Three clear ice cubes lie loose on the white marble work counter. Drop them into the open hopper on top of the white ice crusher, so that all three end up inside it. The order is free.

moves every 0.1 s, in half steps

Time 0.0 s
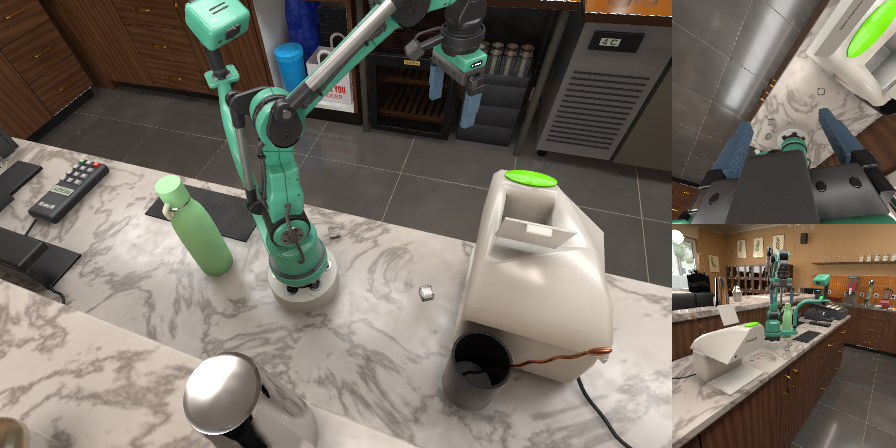C552 R537597381500600500540500409076

R500500500500500500476
R498514491
R496534480500502500500
R492556465500504500500
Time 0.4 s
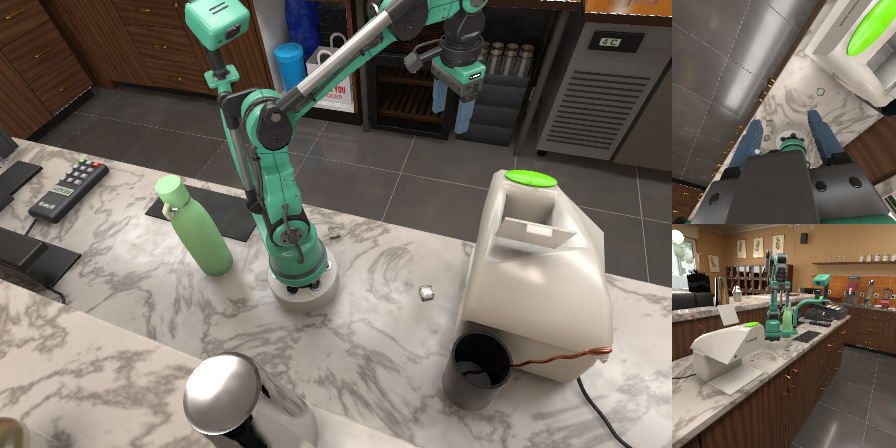C552 R537601378500600500540500408052

R489576452500506500500
R486590445500508500500
R486594442500510500500
R487594440500510500500
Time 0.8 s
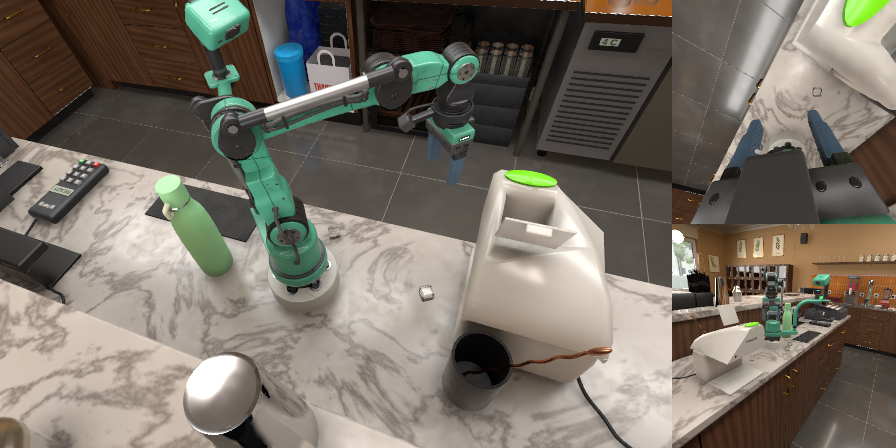C552 R534617368500600500535500406052

R487594440500510500500
R486594442498510501500
R487592443498510501500
R487592443500510500500
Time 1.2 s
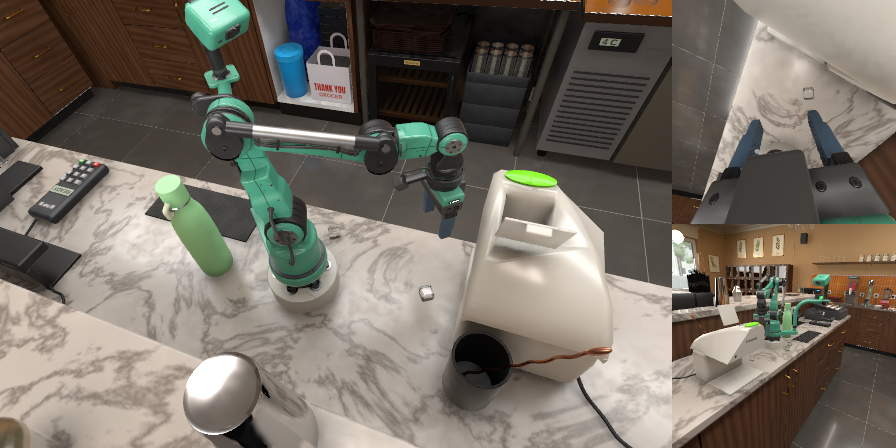C552 R532637356500600500528500404052

R487592443500510500500
R487590446500508500500
R488590448498506501500
R490576459497504500500
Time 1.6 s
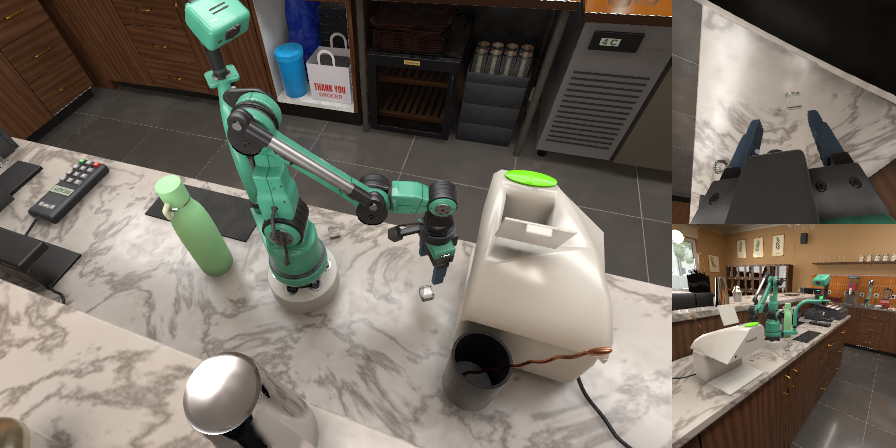C552 R529655345500600501523501403052

R493562469
R496540483500502500500
hold
R499502498500500500500
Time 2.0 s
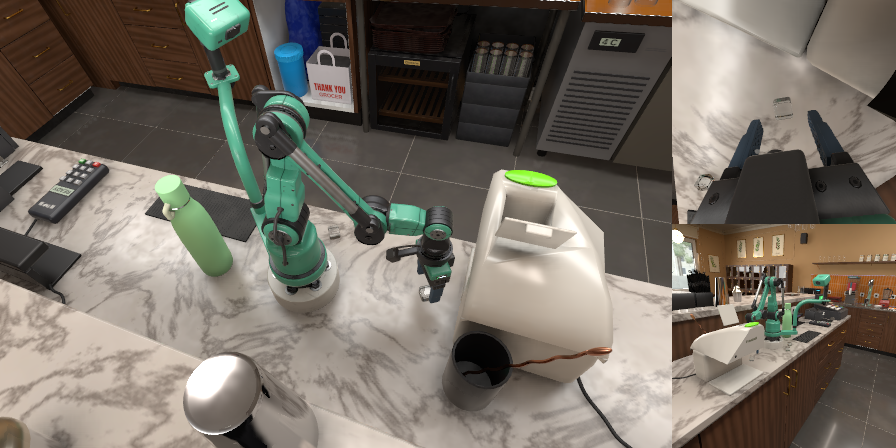C552 R528665341500600500521500402052

hold
R500500500
R501510502
R501526502
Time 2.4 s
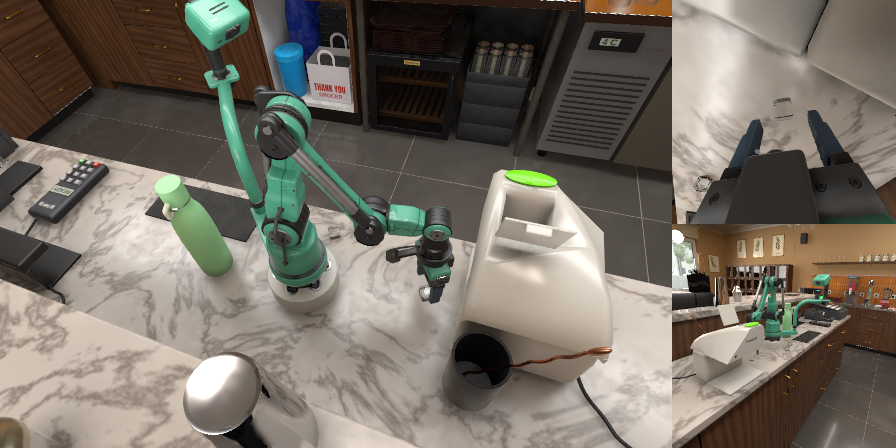C552 R528666341500600500521500402052

R501536502500498500500
R500536503
R498530501
R500520500500500500460
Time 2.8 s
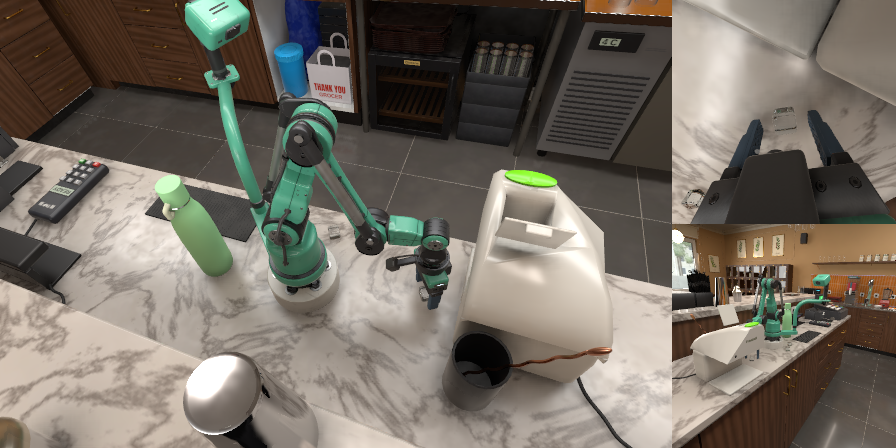C552 R528673341500600500522500402052

R502514499500500500460
R500508500500500500460
R500504500
R500500500500500500469
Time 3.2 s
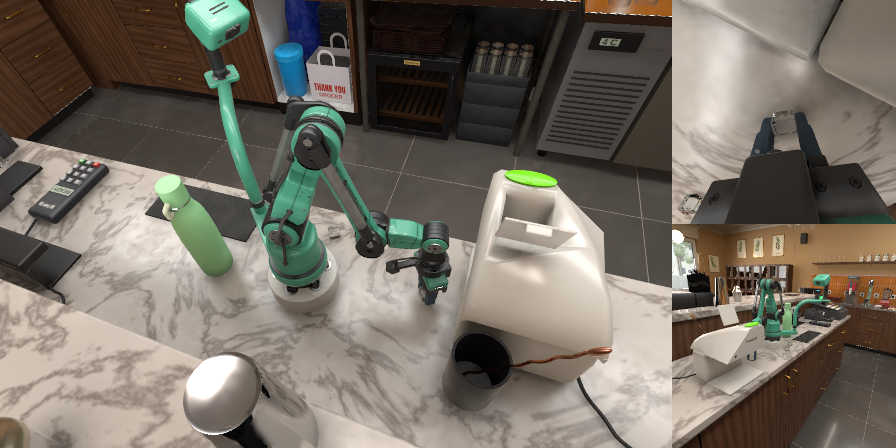C552 R528674341500600500522500402025

hold
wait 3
R501476502
R501450502
R503422503500506500500
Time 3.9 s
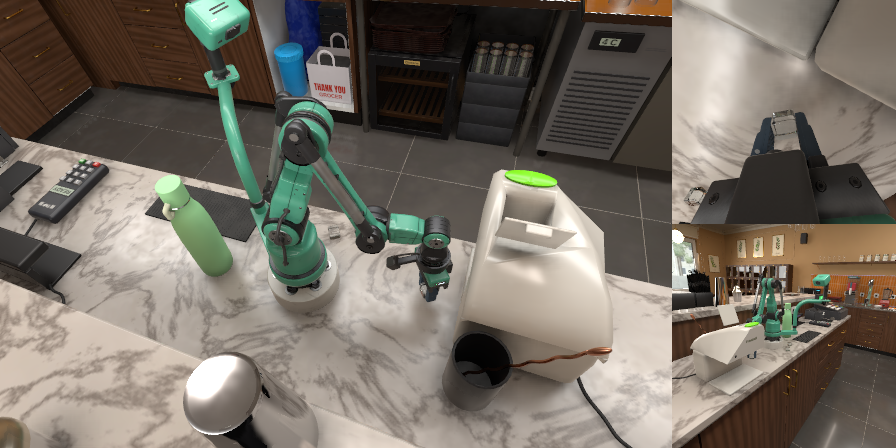C552 R528669341500600500522500402024

R505402506500514500500
R506392508500522500500
R508392509500526500500
R510390512500530500500
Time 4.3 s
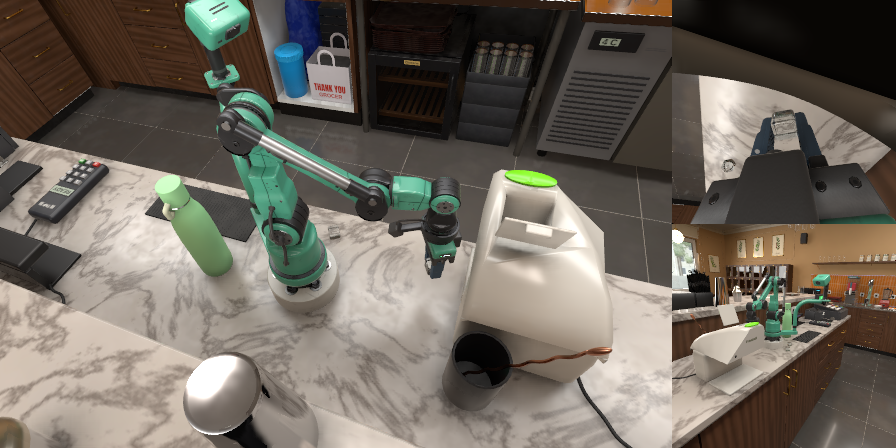C552 R529651342500600500511500401024

R513390513500532500500
R519392513500532500500
R524392514500532500500
R531398513500530500500
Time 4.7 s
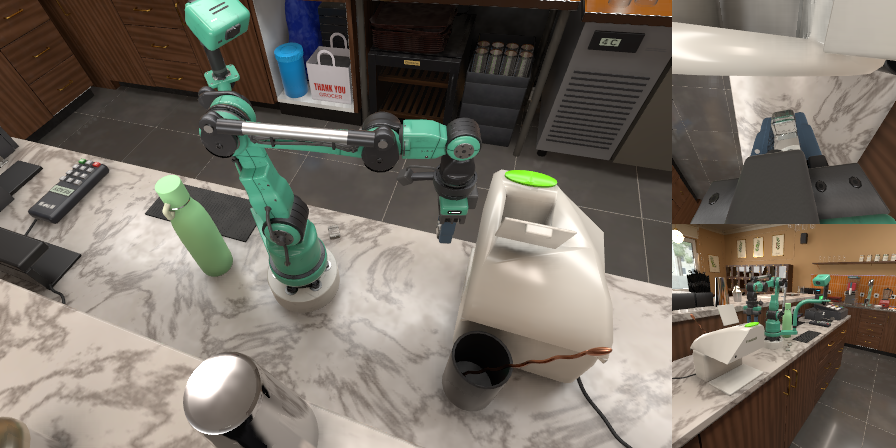C552 R533626345500600500487500401024

R543402511502530499500
R563422508502528499500
R582448503500524500500
R590484499500518500500
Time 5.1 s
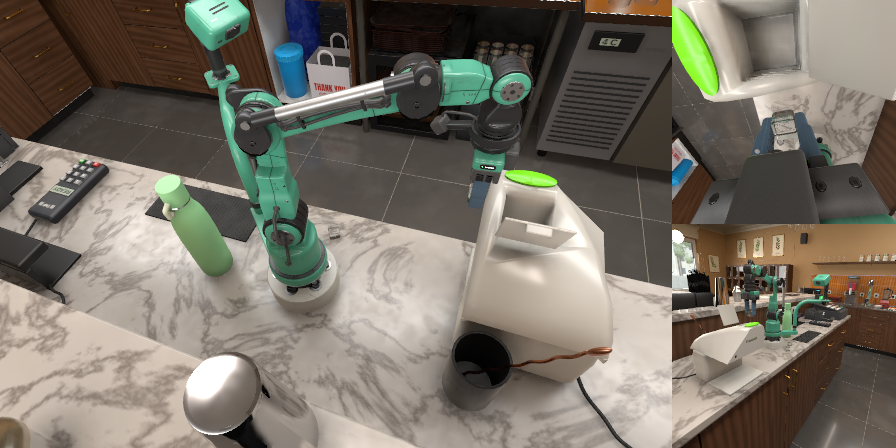C552 R545610347499600500468500405024

R587512496499512498500
R569526496
R549526496
R524516498
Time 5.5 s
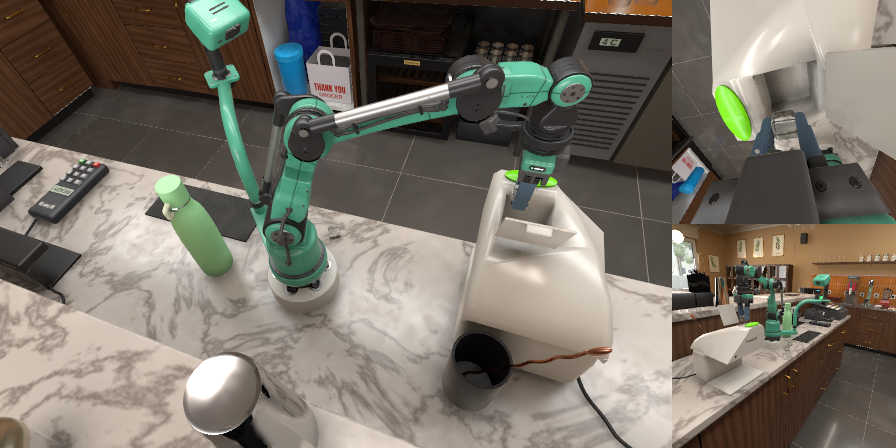C552 R558613346500600500463500407024

hold
hold
hold
R500500500500500500513
hold
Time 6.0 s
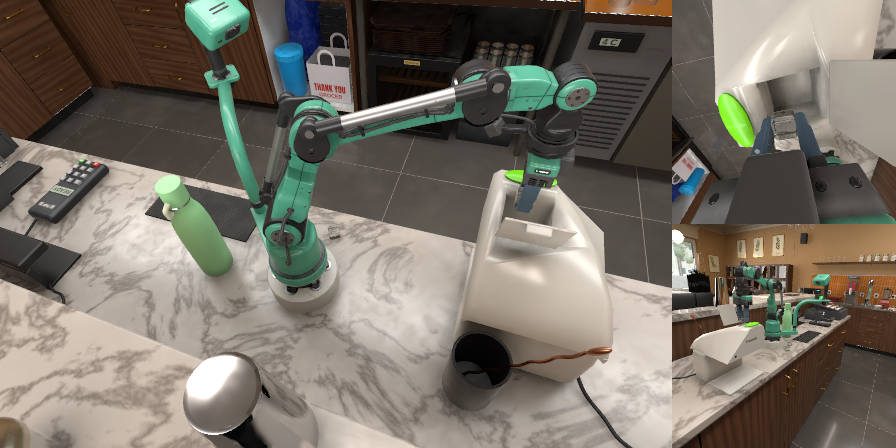C552 R560614346500600500463500407024

hold
hold
R487494503
R465482511
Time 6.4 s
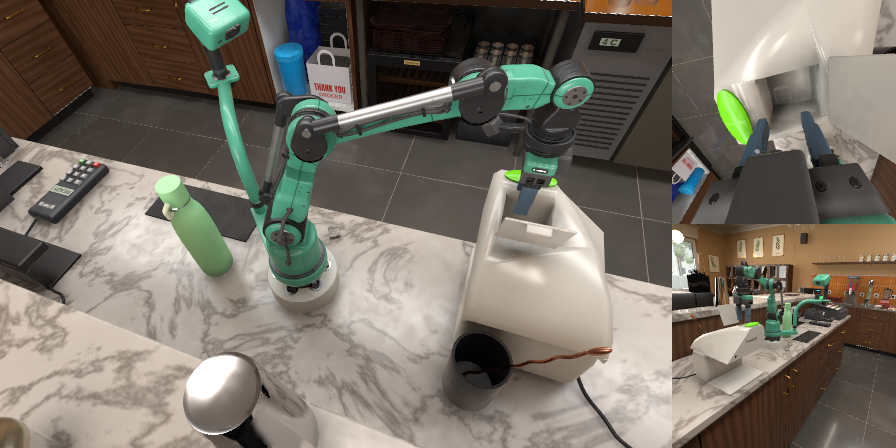C552 R559614346500600500463500407037

R436478519500504500500
R409484528499514498500
R394498532496524498515
R396514534496532498500
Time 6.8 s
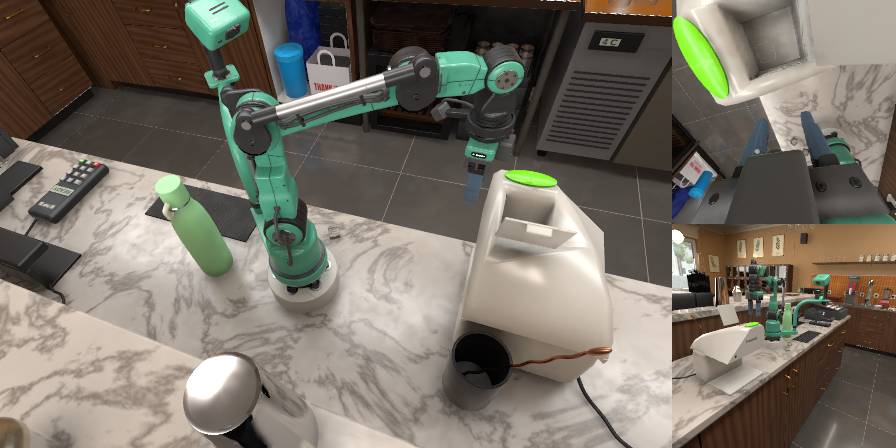C552 R540611352501600498453499412037

R403528536496538498500
R410538538493542498500
R420542535493540498500
R429546533495540497500
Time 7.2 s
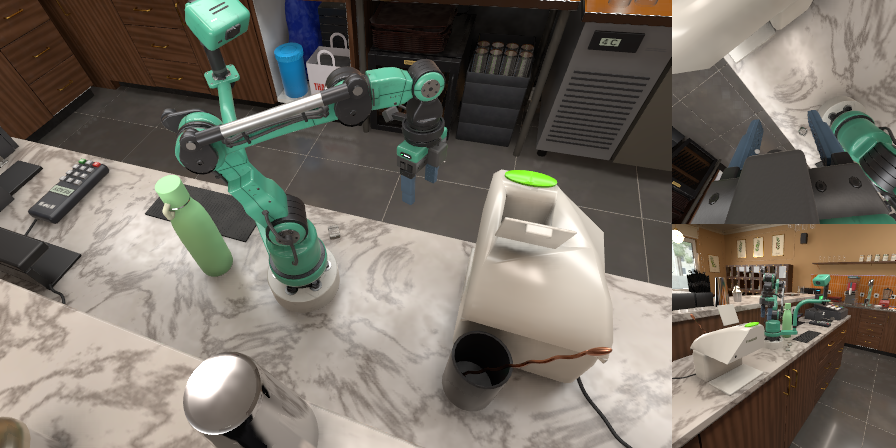C552 R522619359502600493430497429052

R436550532496540498500
R437554533494542499500
R441556532494540499500
R443560534495540497500
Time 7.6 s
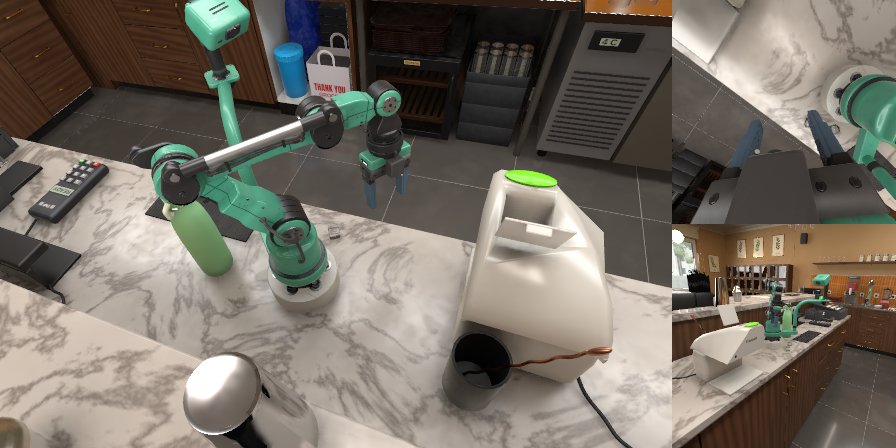C552 R509630366501599488413496452052

R443562534495540497500
R444564536495542497500
R444568538495542497500
R440578541495542497500
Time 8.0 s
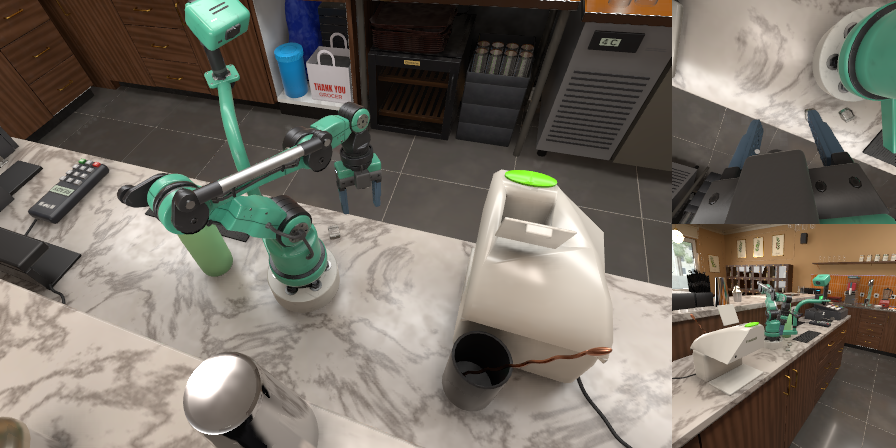C552 R498644374500599484402497479052

R440580541496536498500
R445576537497530500500
R453572534497522500500
R462562526
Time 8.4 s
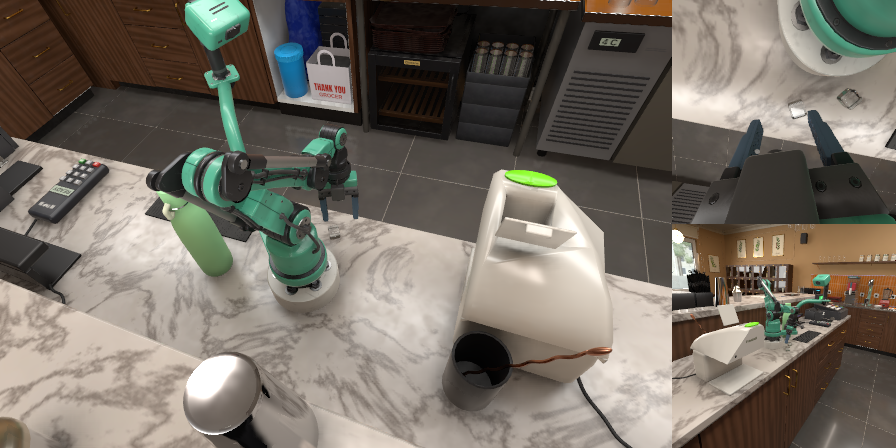C552 R487660381498598481400498497052

R473548517500504500500
R486526509
hold
hold
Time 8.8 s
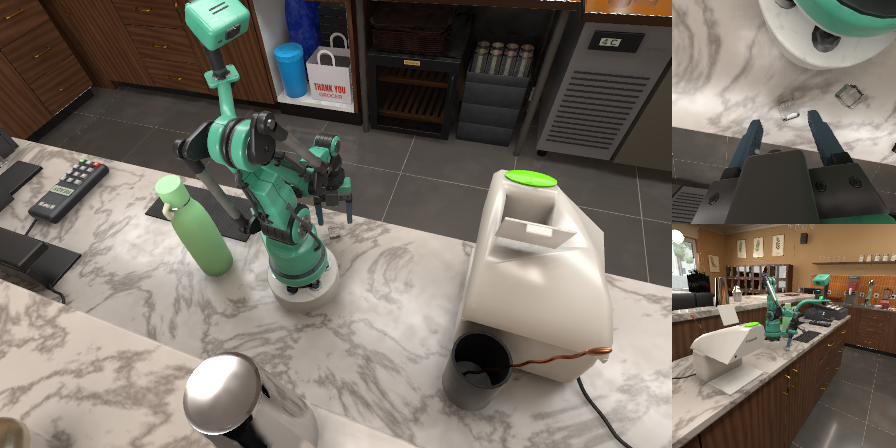C552 R484664383498598481400498498052

R497514503502506499500
R494528502502512496500
R495528504499512496500
R498522501500508497500
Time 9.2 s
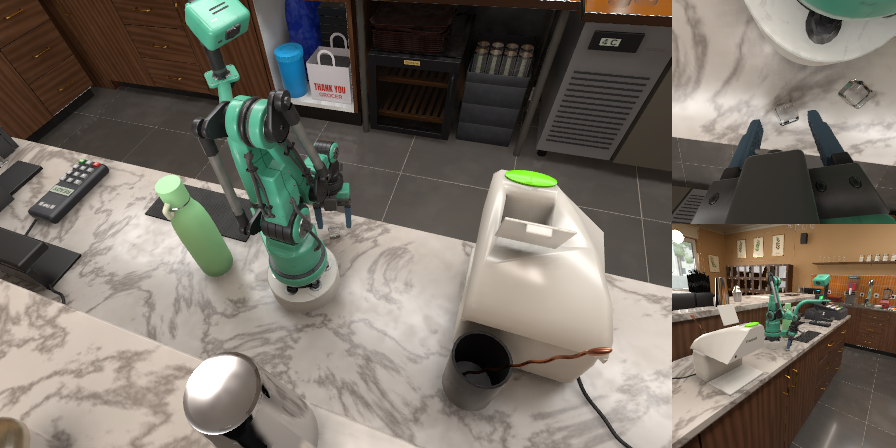C552 R484669383499598481400500505052

hold
R500504500
hold
R500500500500500500460
R500500500500500500460
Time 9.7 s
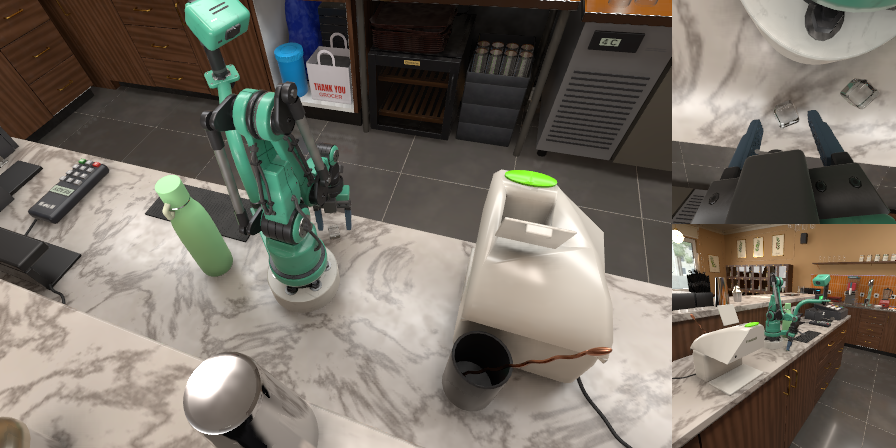C552 R484670383499598482400500505052

R500502500500500500460
hold
R500500500500500500467
hold
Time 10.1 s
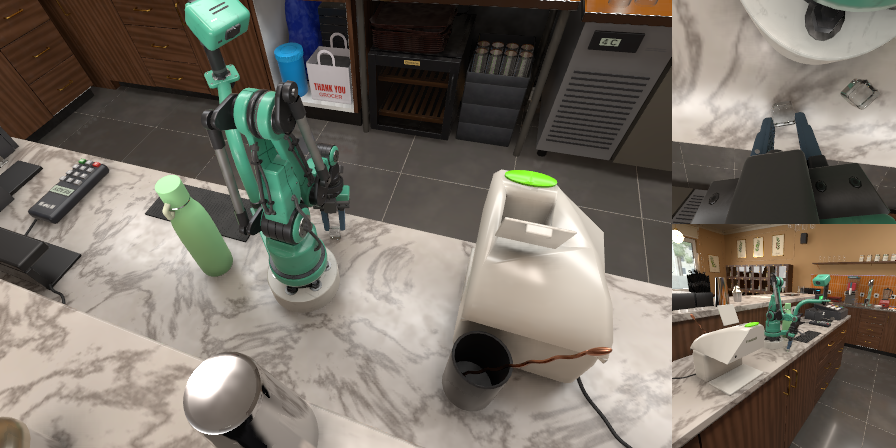C552 R483670383499598482400500505024

hold
hold
R509480498
R516458495
R524444488
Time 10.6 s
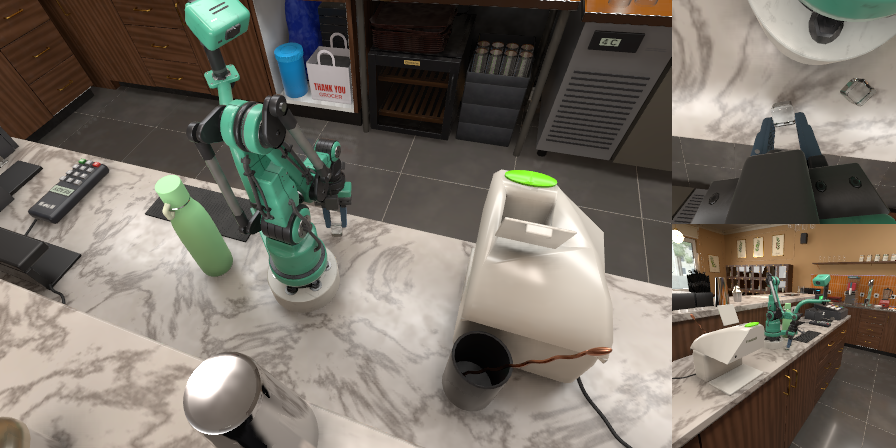C552 R485666383499598482400500506024

R531438485499502498500
R537434482499504498500
R546426478499506498500
R560414472500508497500
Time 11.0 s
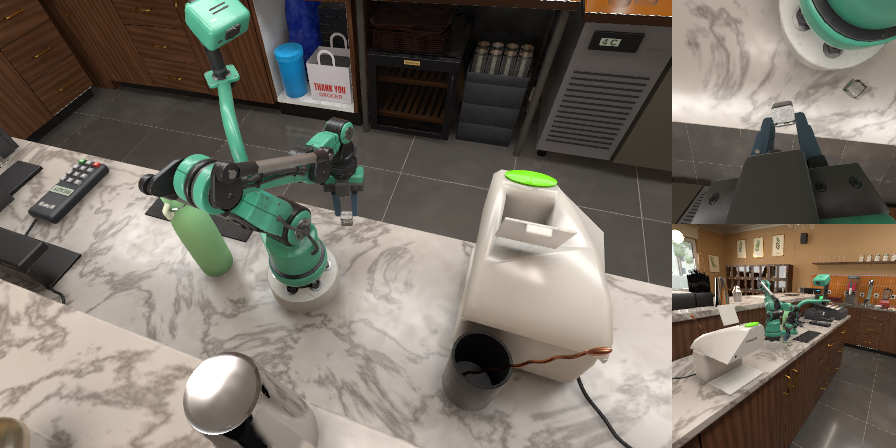C552 R493652379499598482400500508024

R567410468500510497500
R573410463499512496500
R575414465499512496500
R577416465499512496500
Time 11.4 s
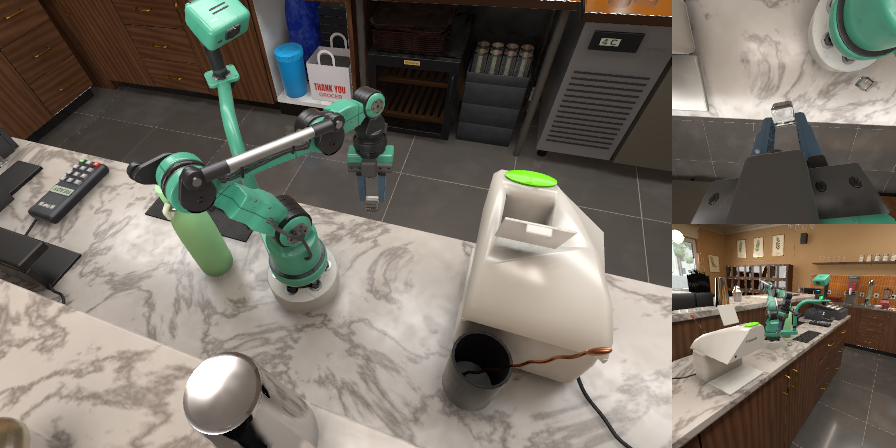C552 R507634372499598482401502516024

R580418463499514496500
R584422460499514496500
R586426460501514494500
R588430462501512494500
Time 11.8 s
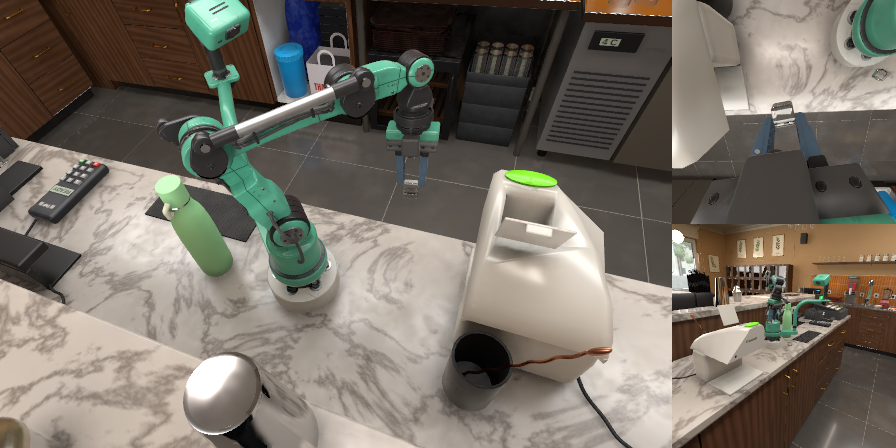C552 R523618364500598482403505526024

R592438458499512496500
R598446456499512496500
R601460456500510497500
R605474455500510497500
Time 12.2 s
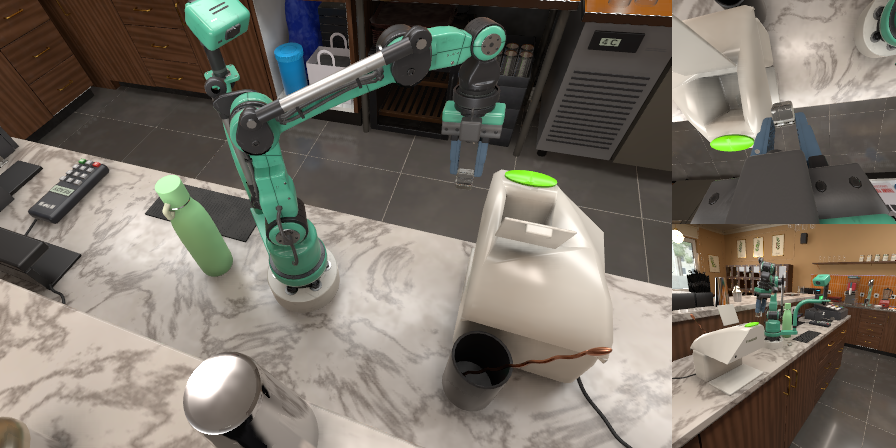C552 R543606356501598483406507533024

R604498454500508497500
R598518456
R580528465499502498500
R558526476
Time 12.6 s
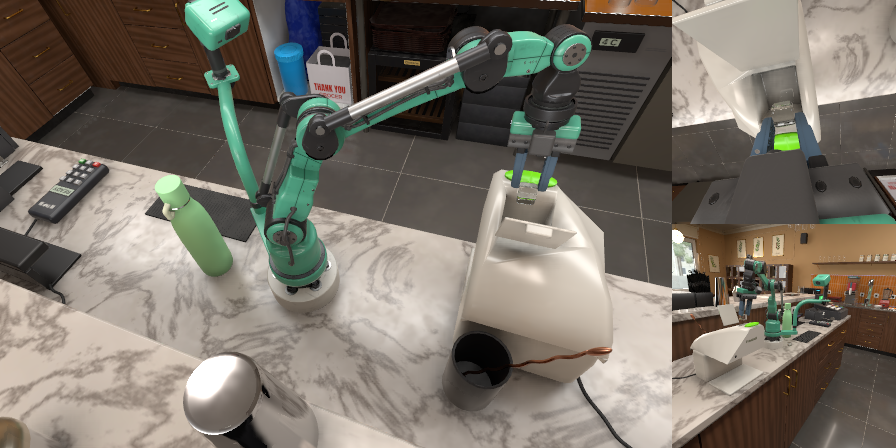C552 R562608347501598483407508537024

R534518488
hold
R503502500
hold
R500500500500500500513
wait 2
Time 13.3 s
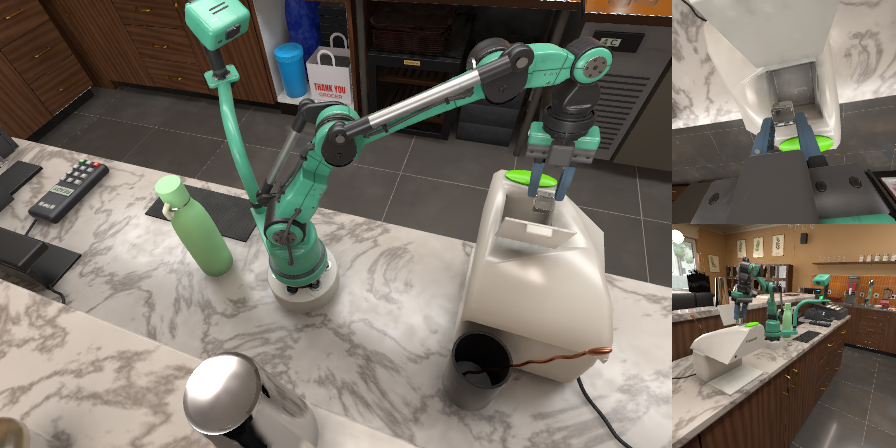C552 R566610345502598482408508537024

hold
hold
hold
hold
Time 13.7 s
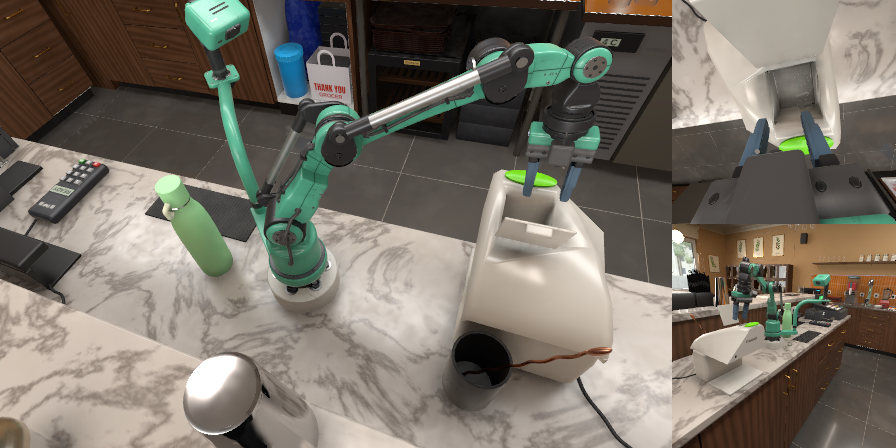C552 R566610345502598482408508537037

R486490499500498500500
R465476498500492500500
R448468493498482501500
R440466490497470500503
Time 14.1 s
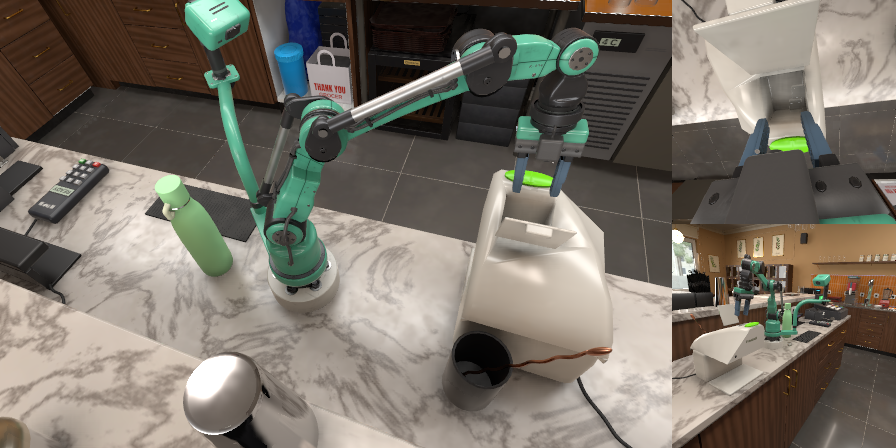C552 R560606345503598482405508532037

R441466481496464501500
R447468473497462503500
R458470467497462503500
R465472464496460501500
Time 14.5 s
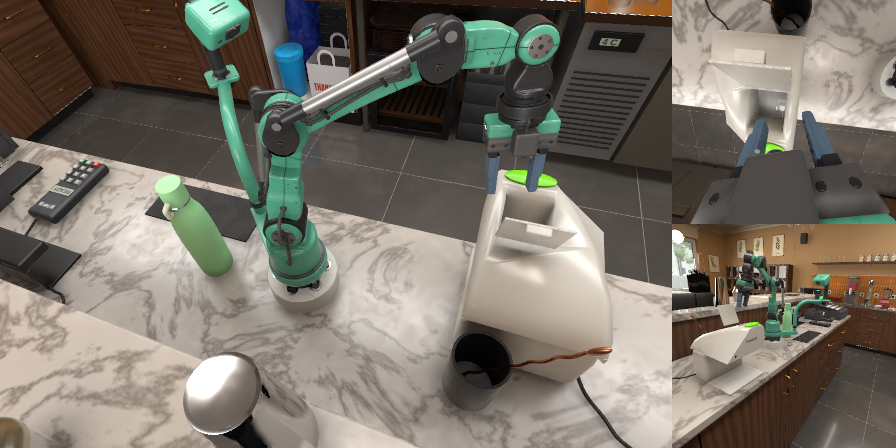C552 R549600339507598481400508505040

R471474462496462501500
R476478458497462503500
R479480455497462503500
R483484454496462501500
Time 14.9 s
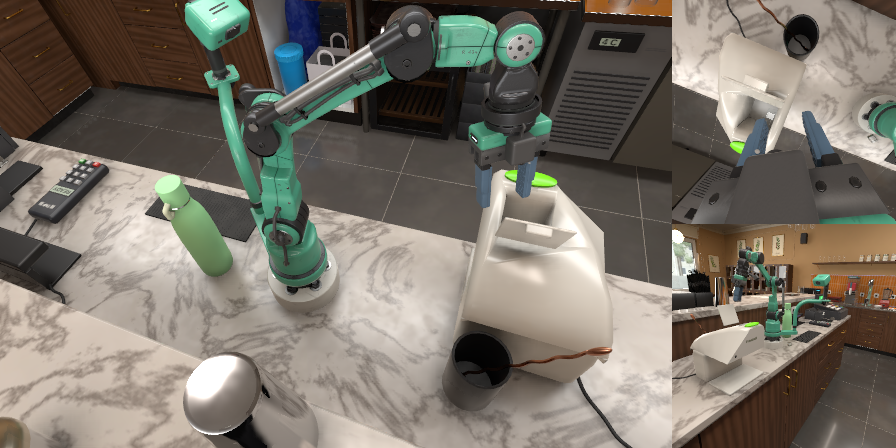C552 R545595332511598481402507481040

R486488455497462500500
R488492453497460500500
R491498451496460501500
R492504449496462501500
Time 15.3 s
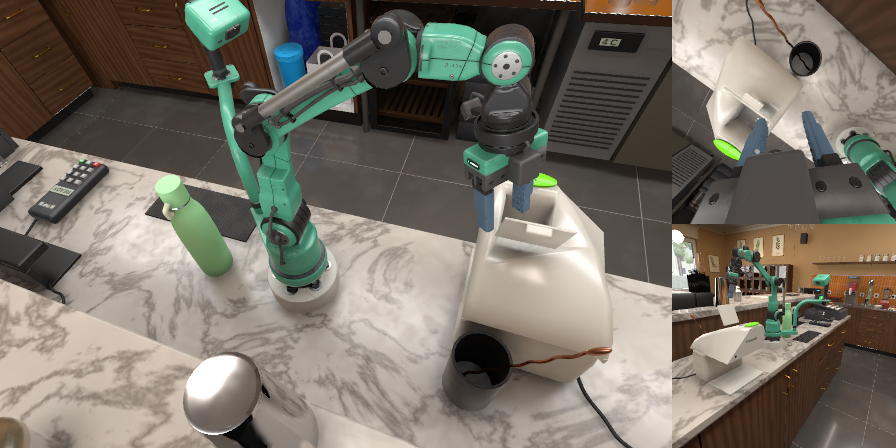C552 R542593323516597483411507455040

R498512450497462503500
R500518453497460503500
R505524452496460501500
R506530454496460501500
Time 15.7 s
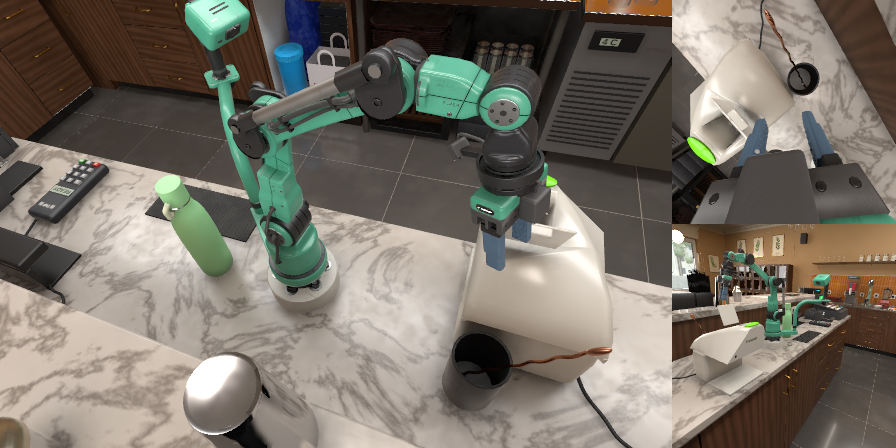C552 R541597311520597486429504430040

R512534454496462501500
R514536455496462501500
R523542453496460501500
R532544451497462503500
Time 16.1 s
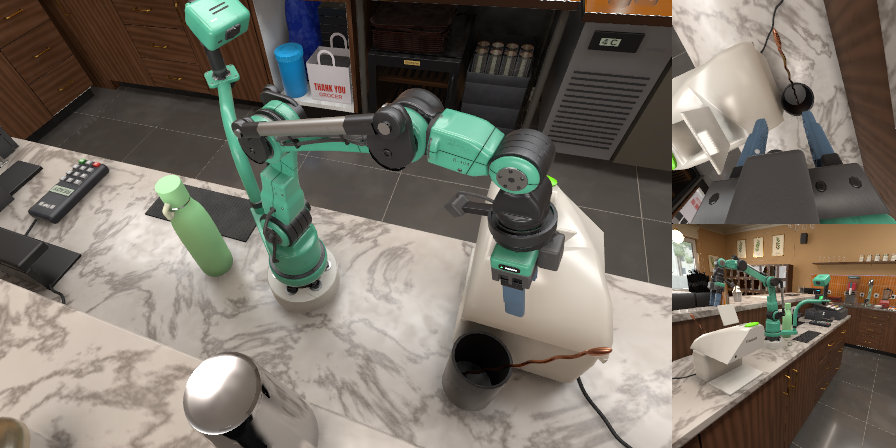C552 R545604302523597489451501413040

R537536457498472501500
R536526462497484500500
R528516477
R512506490500498500500
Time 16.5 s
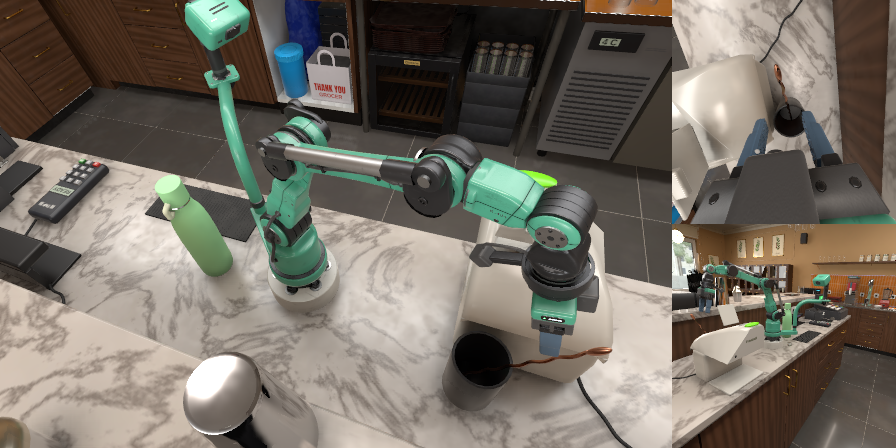C552 R551610294524597491463500407040

hold
hold
R507516496502500506500
R516534492505500512500
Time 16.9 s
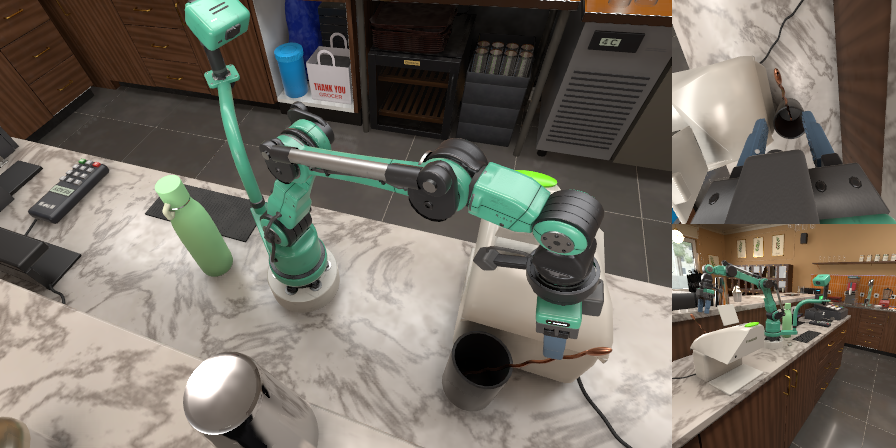C552 R552611294522597492464500407040

R525548490507500518500
R527550488506500521500
R525546490507500518500
R522538492505500512500
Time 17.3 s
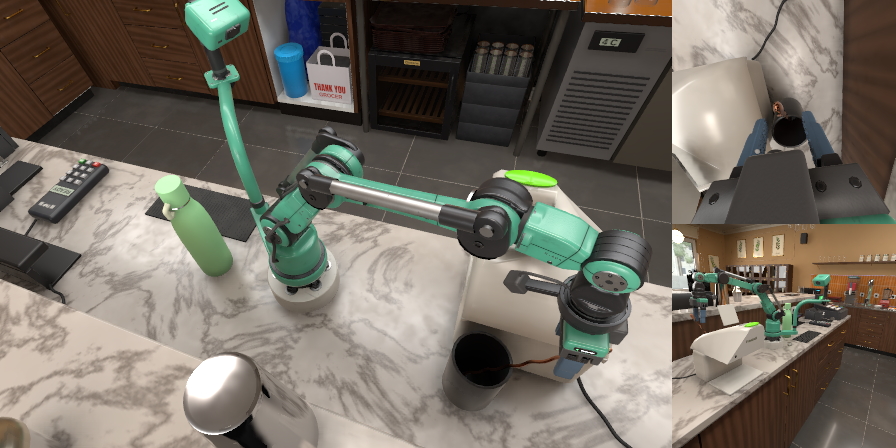C552 R557620292511599496464500407040

R518528493
R513520494
R507510496
hold
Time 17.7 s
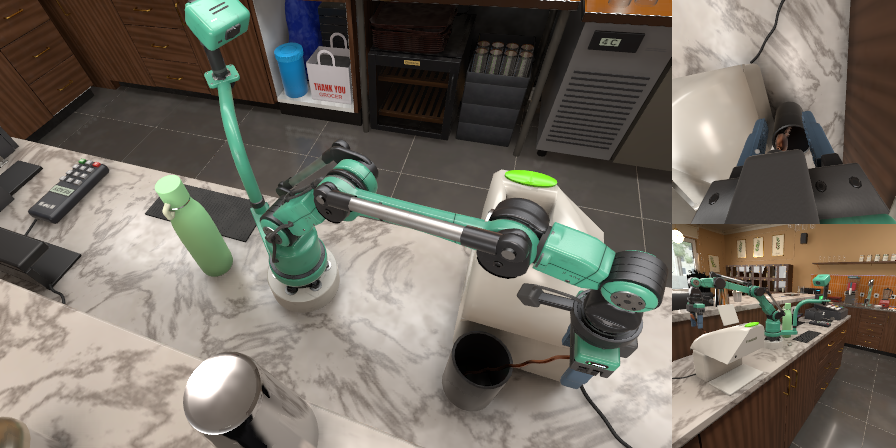C552 R560626290507600497464500407040

hold
R500500500500500500460
hold
hold
hold
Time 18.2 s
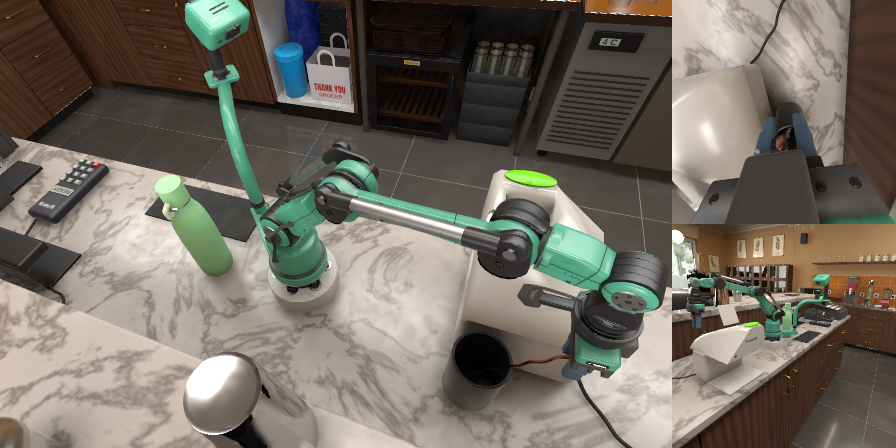C552 R560626290507600497464500407008

hold
hold
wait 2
R498484501497500497500
R494468502496500493500
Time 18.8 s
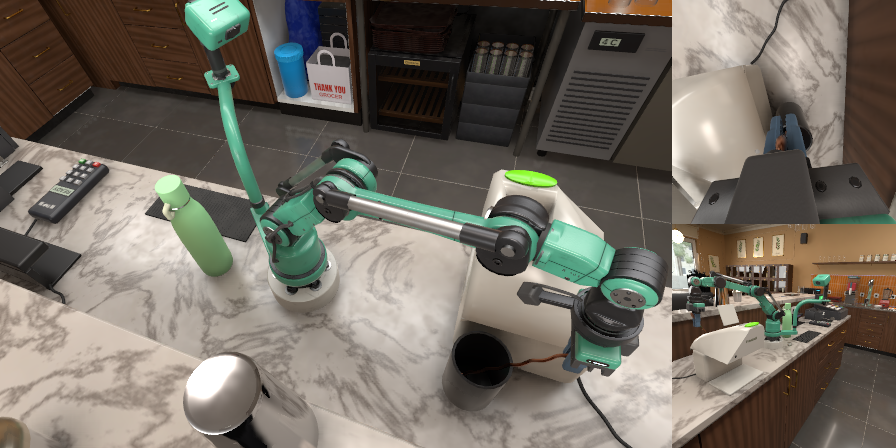C552 R560624290509600496464499407005

R491450505494500489500
R489436506491500486500
R486420509490500482500
R482408512489500480500
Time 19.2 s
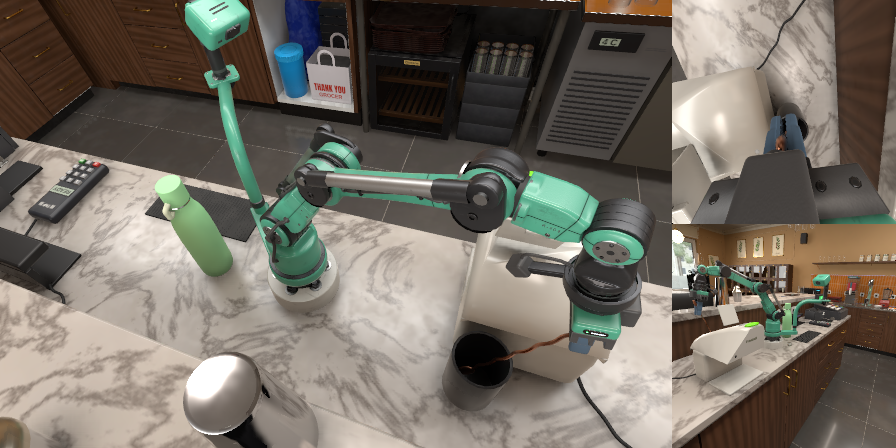C552 R558610292519598490464498407005

R477398516488500479500
R471398521488498479500
R463402530489496480500
R453412541490496485500
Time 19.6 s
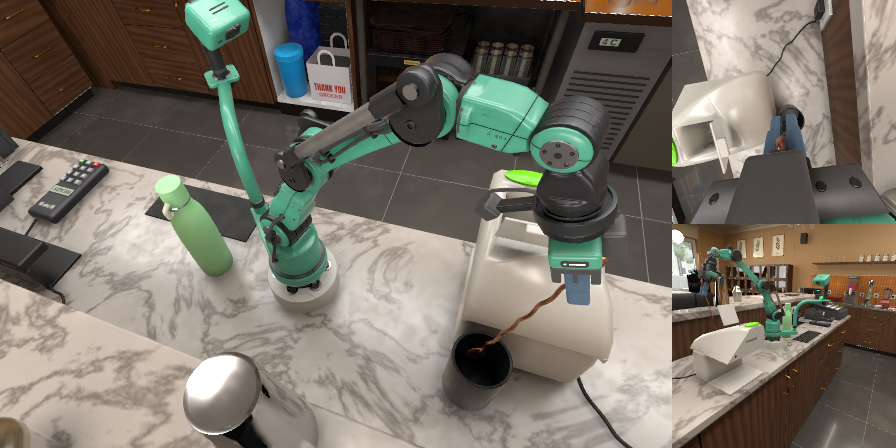C552 R551589297533593483465495407005

R444436558494494492500
R440466575500492500500
R443500588504490507500
R448524594507488515500
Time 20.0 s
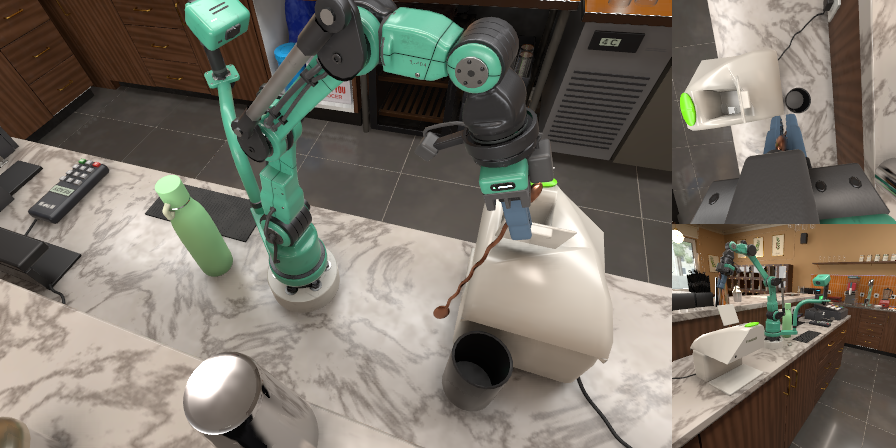C552 R539584313533593484470495405005

R456542598507488518500
R466548598510488518500
R472554598510486518500
R476556597508486519500
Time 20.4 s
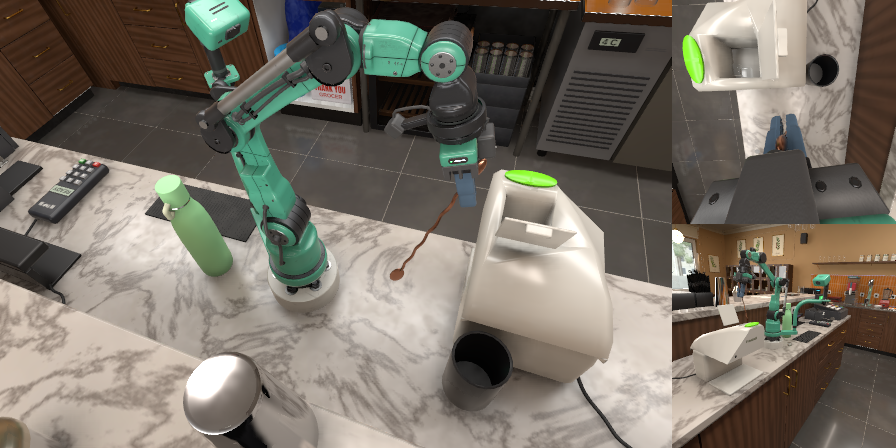C552 R532594333522597492480497402005

R479560597505484519500
R480560596506484521500
R480562596506482521500
R479562595506482521500
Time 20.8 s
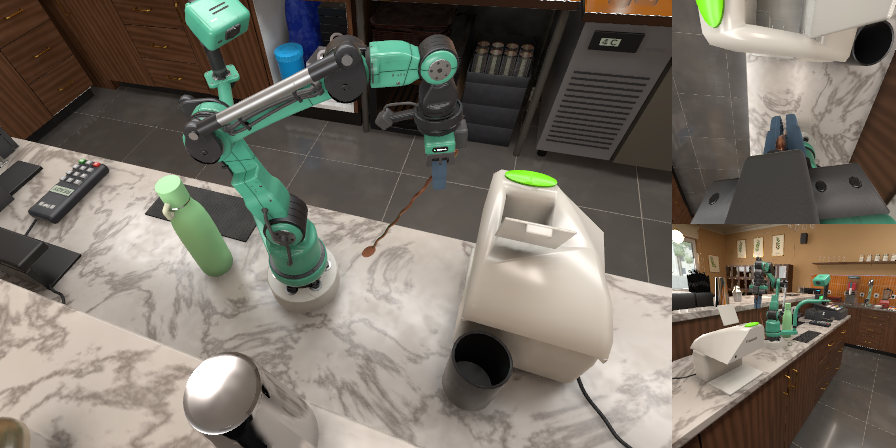C552 R528607352510600497492498400005

R478564593505482522500
R478566593505480525500
R477566589502480524500
R476566584500480526500
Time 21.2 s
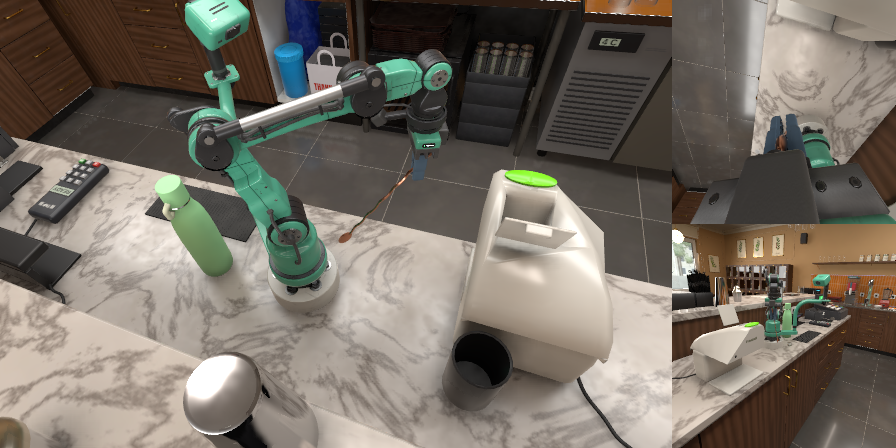C552 R523620371493600499506499400005

R475564580500480526500
R475558570499480524500
R476548556498484520500
R484534537497488513500
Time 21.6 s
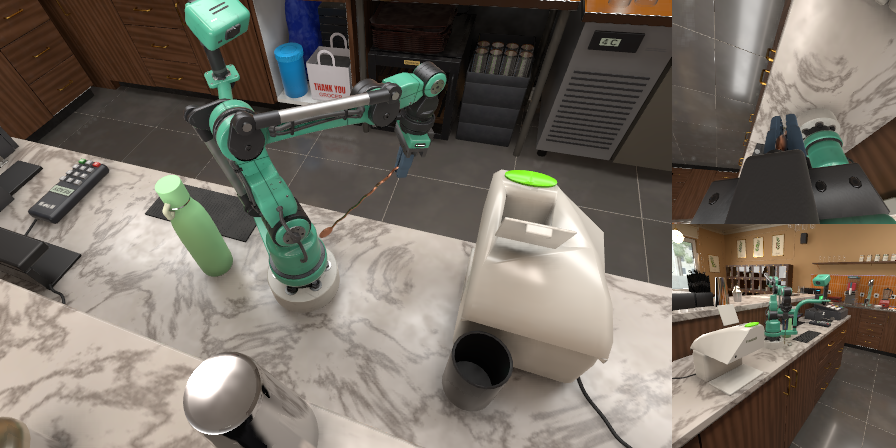C552 R519631383480598496517500401005

R491518520498492507500
hold
R500500500501500502500
hold
